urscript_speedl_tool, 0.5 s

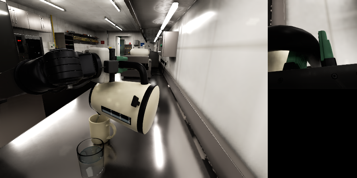R -42 47 449, 63 2 77, 3 -100 0, 23. Camera 358, 0 28 96, 100 -2 0

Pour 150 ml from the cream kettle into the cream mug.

speedl(in_tool([-0.026, -0.012, 0.008, 0.03, 0.00, 0.12]), a=5)
rq_move(255)
